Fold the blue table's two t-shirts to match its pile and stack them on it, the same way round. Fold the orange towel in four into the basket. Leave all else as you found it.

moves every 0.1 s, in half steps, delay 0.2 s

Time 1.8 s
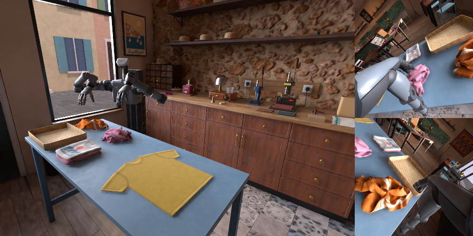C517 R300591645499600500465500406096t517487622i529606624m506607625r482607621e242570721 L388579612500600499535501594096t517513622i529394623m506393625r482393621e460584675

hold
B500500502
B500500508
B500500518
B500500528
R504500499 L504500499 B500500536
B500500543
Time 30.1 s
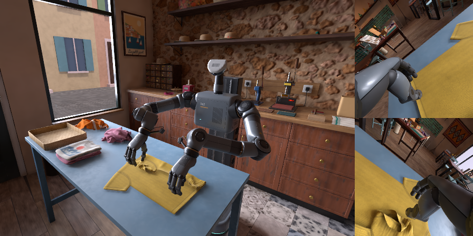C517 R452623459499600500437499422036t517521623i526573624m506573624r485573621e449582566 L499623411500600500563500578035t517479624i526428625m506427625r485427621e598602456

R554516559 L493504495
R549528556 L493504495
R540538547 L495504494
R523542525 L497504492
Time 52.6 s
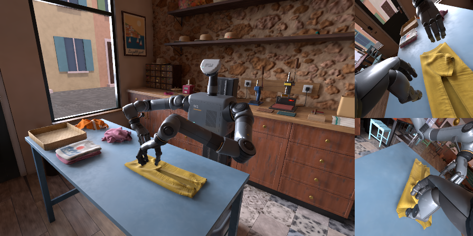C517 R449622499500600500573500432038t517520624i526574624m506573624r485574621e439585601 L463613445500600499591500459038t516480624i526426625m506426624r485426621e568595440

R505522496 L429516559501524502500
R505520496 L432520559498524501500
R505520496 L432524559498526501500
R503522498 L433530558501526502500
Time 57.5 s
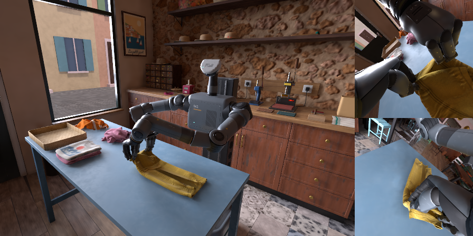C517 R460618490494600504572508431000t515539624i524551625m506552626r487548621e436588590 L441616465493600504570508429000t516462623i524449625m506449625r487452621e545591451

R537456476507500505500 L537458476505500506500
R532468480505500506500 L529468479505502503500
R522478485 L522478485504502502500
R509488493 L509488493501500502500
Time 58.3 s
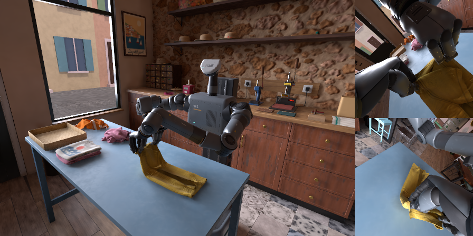C517 R468608485490599508572513432000t515539624i524552625m506552626r487548621e433585577 L449607460488599508569514429000t516462623i524449625m506449625r487452621e553591446

hold
R511492494501500502500 L509492493
R523484484502500503500 L522484485501500502500
R539476475504500505500 L536476474504500505500
R548470467505500506500 L547472466505500506500
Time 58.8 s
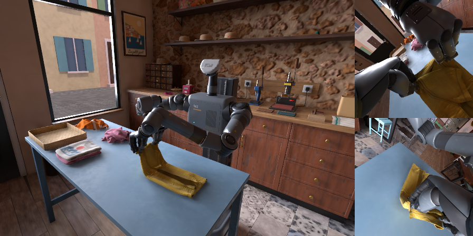C517 R470607484489599509572515432000t515539624i524552625m506552626r487548621e433585574 L451605458488599508569514429000t516462623i524449625m506449625r487452621e555591445

R553472463505500506500 L551472462505500506500
R553478463505500506500 L551478462507500505500
R554484462505500506500 L554484462507500505500
R556490461505500506500 L554492462505500506500
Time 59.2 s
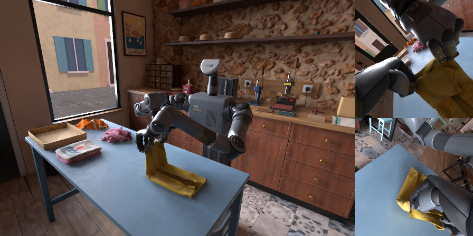C517 R481601476484598513571521433000t515539624i524552625m506552626r487548621e434582558 L462600451483598512568521430000t516462623i524450625m506449625r487452621e564593441

R557500460505500506500 L555500459505500506500
R557508460504500505500 L555508459505502506500
R554514462502500506500 L553516461505502503500
R553520463502500506500 L551520462505500503500
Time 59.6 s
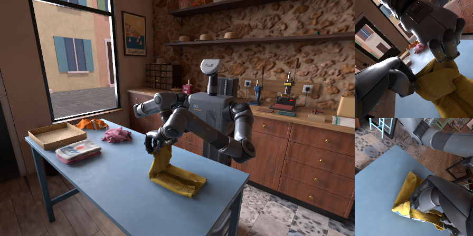C517 R493601467479596517570527434000t515539624i524552625m506552626r487548621e438579543 L474599442478596516567527430000t516462623i524450625m506449625r487452621e575597439

R553526463504500505500 L551524465505500506500
R551528465504500505500 L551528465505500506500
R551530465504500505500 L550532463504500505500e545514502
R550532466504500505500 L548534467504500505500
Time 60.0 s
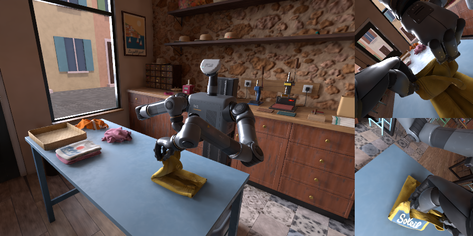C517 R506607458474594521568533435000t515539624i524552625m506552626r487548621e445579530 L486605433473594520565533432000t516462623i524450625m506449625r487452621e585602440

R546536468505500506500 L546538468507500505500
R545542470503500508500 L545540470507500505500
R543546474502500506500 L540546471504500505500
R539550475504500505500 L536550474504500505500
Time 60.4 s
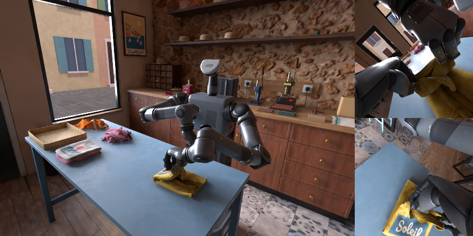C517 R514614452470592524567538436000t515539624i524552625m506552626r487548621e454579520 L495613427470592523564538433000t516462623i524450625m506449625r487452621e594606441

R533554477504500505500 L531554478504500505500
R529556482502500503500 L526556482504500505500
R519548488501500504500 L519548488
R511536494 L511534491501500502500
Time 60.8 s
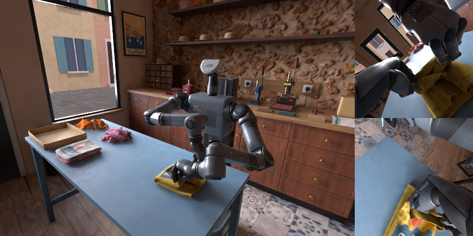C517 R523627447467590527565543437000t515539624i524552625m506552626r487548621e462582514 L503626421466590526562543434000t516462623i524450625m506449625r487452621e598610445

R505518496500500500500 L505518496
hold
L498500501500500500500
hold
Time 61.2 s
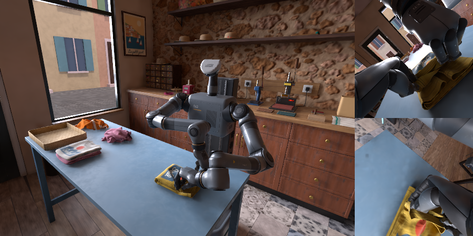C517 R523630446466590527565543437000t515539624i524552625m506552626r487548621e464584513 L504629420465590527562543434000t516462623i524450625m506449625r487452621e599612446

hold
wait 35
R500500500498500497500 L502500499498500497500
R502498499495500494500t506531485i499483492m500491494r500503500 L502498499495500494500t504473487i499516492m500507495r500497501
R502498499491500489500t503509495i500500498m500505498r499511501 L503496500491500489500t502493496i500498499m500494499r499489501
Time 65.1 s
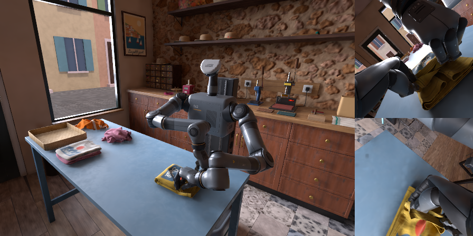C517 R523630446467590527565542437000t515539624i524552625m506552626r487548621e463584514 L504629420466590526562542434000t516462623i524450625m506449625r487452621e599611445

R503498498489500486500t502487499i502516499m500514499r498520500 L504498499489500486500t501513501i502484501m500483500r498479501
R502498496488500484500t502480500m500518500r498521500 L504498499488500484500t500519501i502481500m500479500r498483500
R502496496488500484500t502477500i502520499m500515500e479510522 L504496499488500484500t500521501i502482499r499491499
R502496496488500484500t500488500i501510500 L504498499488500484500t500510500i501490499m500493499r499493499
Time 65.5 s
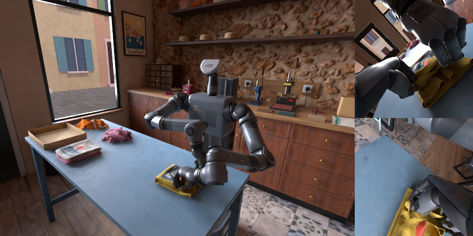C517 R524630445476595519569531434016t517531623i525563624m506565625r486566621e460588517 L505629420475595519566531431018t517470623i525437625m506434625r486434622e599609444

R500498497488500484500t500497500m500503500 L503496498488500484500t500503500m500499500
R503500498488500484500i500500501 L503496498488500484500t500499500
R502498496488500484500 L503498498488500484500
R500498497490500487500 L503498500490500487500
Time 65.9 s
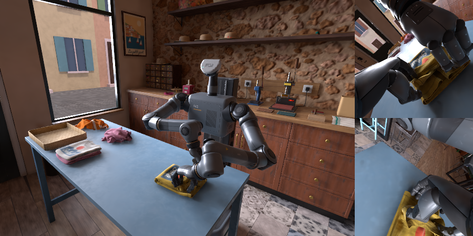C517 R526630444489599509572514432036t517520623i526573625m506573625r485573621e456591522 L506628419488599509569514429035t517479623i526427624m506427625r485428621e599605442

R503498498493500491500 L504498499493500491500
R511500491495500494500 L509500495495500494500
R522502483 L515500490
R535502473498500497500 L525500483499500498500
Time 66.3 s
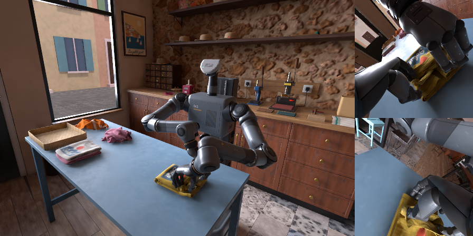C517 R527629443495600504573506432036t517520623i526573625m506573625r485573621e455594525 L507628418495600504570506429035t517479623i526427624m506427625r485428621e598603440

R544500465496500495500 L531500478498500497500
R548498464495500494500 L533500477498500497500
R546492468495500494500 L533502477498500497500
R534472481 L533502477496500495500
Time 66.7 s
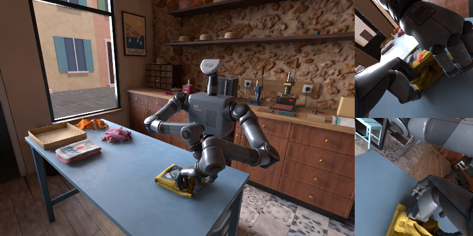C517 R536630435498600502573503432036t517520623i526573625m506573625r485573621e462594519 L514628414496600502570504428035t517479623i526427624m506427625r485428621e602602440

R521452494497502500500 L531498475496500495500
R514448504497508500500 L527488476498500497500
R510456513499514498500 L521480478
R505464516500518500500 L515472480499500498500
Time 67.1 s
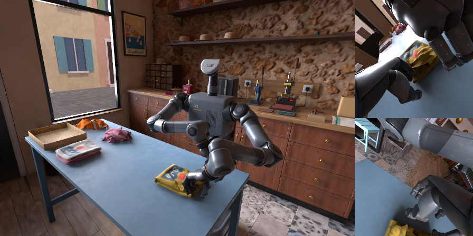C517 R541621433500600500571500430036t517520623i526573625m506573625r485573621e465591515 L521628408499600500570501428035t517479623i526427624m506427625r485428621e604600440

R504470518500520500500 L510466484
R502474522500522500500 L504462486
R498478527502522499500 L498460491
R495480529502520499500 L493460495
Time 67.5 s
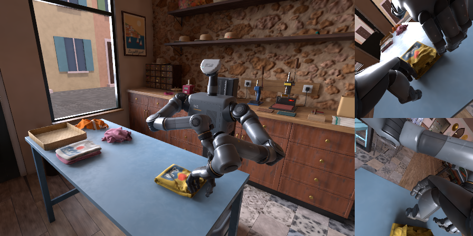C517 R542614438500600499558499418036t517520623i526573625m506573625r485573621e464590515 L523619404499600499570500428035t517479623i526427624m506427625r485428621e604597438

R492482532501520502500 L490458497
R489486537501522502500 L487460503
R487490538500522500500 L485464504e488480491
R486494534500516500500 L485472504
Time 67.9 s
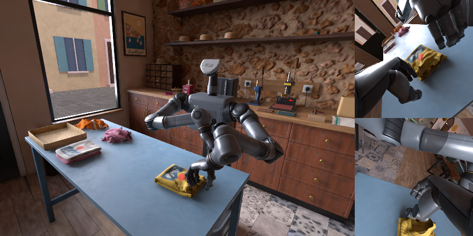C517 R541610444500600500546500411036t517520623i526573625m506573625r485573621e461590518 L521612404499600499570500428035t517479623i526427624m506427625r485428621e601593436

R490498526501512502500 L488480504
R496500514 L494490502
hold
L500500500
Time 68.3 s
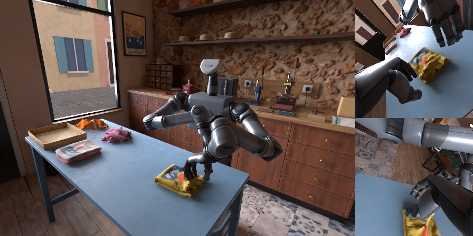C517 R538610450500600500537500407036t517520623i526573625m506573625r485573621e458591520 L519607405500600499570500428035t517479623i526427624m506427625r485428621e599590435

R500500500
R497500502 Lt500502500i500499500m500498500r500498500
R480498511500502500500 L493500508
R461494521500504500500 L485500517500498500500m500499500
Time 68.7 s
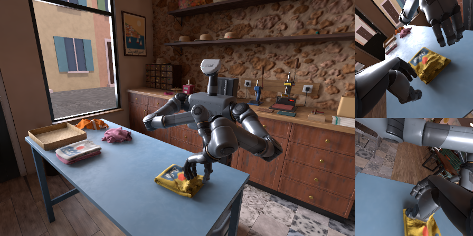C517 R538610450500600500537500407036t517520623i526573625m506573625r485573621e458591521 L519607405500600499570500428036t517480623i526427624m506427625r485427621e599590435

R435490534500506500500 L477500526500496500500
R418488544500506500500 L472500532500496500500
R410486548500508500500e443500576 L470502536500496500500
R410486548500508500500 L471502538500494500500
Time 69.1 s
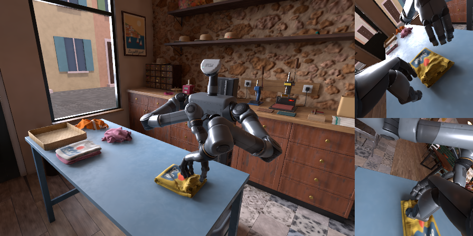C517 R526608457500600500533500406036t517520623i526573625m506573625r485573621e450593531 L514607410499600499571500430038t517481623i526426624m506426625r485426621e598592436

R409488546500508500500 L473504537500494500500
R409488546501508502500 L474504535500496500500
R409488546503508500500 L473502537500496500500
R409488546502508499500 L473502537500494500500
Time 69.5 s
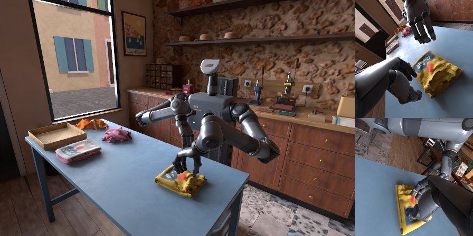C517 R506605467500600499527499404036t517520623i526573625m506573625r485573621e439593549 L508608418500600499574500433038t517481623i526426624m506426625r485426621e597594436

R409490546500506500500 L473504537
R409490546501508502500 L476504537501496502500
R409490546501510502500e498498588 L477504539
R409492546501514502500e508510581 L477508539500496500500
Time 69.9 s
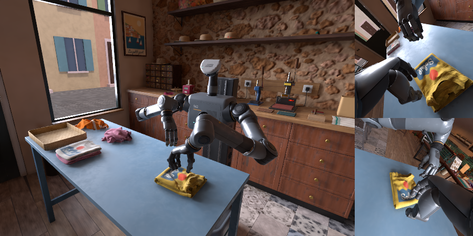C517 R486603477500600500522499402036t517520623i526573625m506573625r485573621e435591571 L502609426500600500576500436038t517481623i526426624m506426625r485426621e595596437

R409494546501516502500e511504578 L477508539500496500500
R408492545500518500500 L478508540500496500500
R409492543500520500500 L481510540500496500500
R409492543503520500500 L480510539500496500500
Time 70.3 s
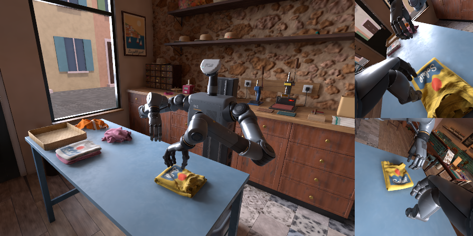C517 R466601487500600499510499401036t517520623i526573625m506573625r485573621e437592589 L497610434500600500578500438038t517481623i526426624m506426625r485426621e593598438

R409492544501520502500 L480510539500496500500
R408494545500520500500 L480514539501496502500
R408494545500520500500 L480516536500496503500
R407494543501520502500 L480516536500496500500
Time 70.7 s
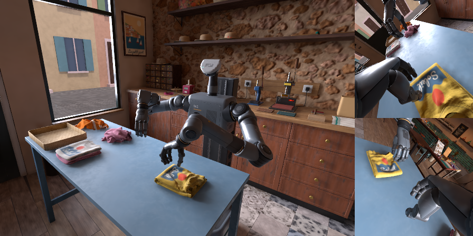C517 R446599497500600499495499400036t517520623i526573625m506573625r485573621e441591602 L493613443500600500580500440038t517481623i526426624m506426625r485426621e591601439

R408494542501520502500 L479520535500496500500
R408494542501520502500 L479524532500496500500
R409494543501518502500 L484530525500496500500
R411496542500518500500 L488536520
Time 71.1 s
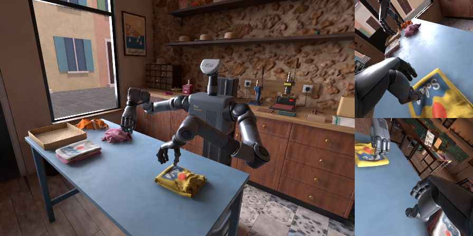C517 R423598508500600500478500402036t517520623i526573625m506573625r485573621e445592609 L488618451500600500582500443038t517481623i526426624m506426625r485426621e589604440

R428498534500516500500 L490532513500498500500
R449498522501512502500 L495524507
R474498513 L498512504
hold
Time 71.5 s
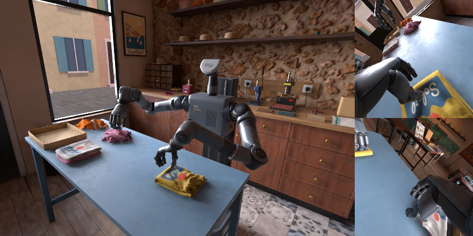C517 R409597514500600500469500405036t517520623i526573625m506573625r485573621e446592611 L486624454500600500583500444038t517481623i526426624m506426625r485426621e588606442

L500500500
R502500499
L500502500
L500514500
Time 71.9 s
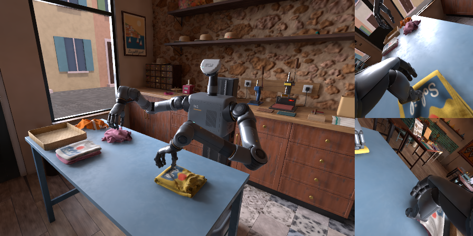C517 R408597515500600500469500405036t517520623i526573625m506573625r485573621e446592611 L486625454500600499583500444038t517481623i526426624m506426625r485426621e588607442

L502528499
L502534499
L502534499
L500532500
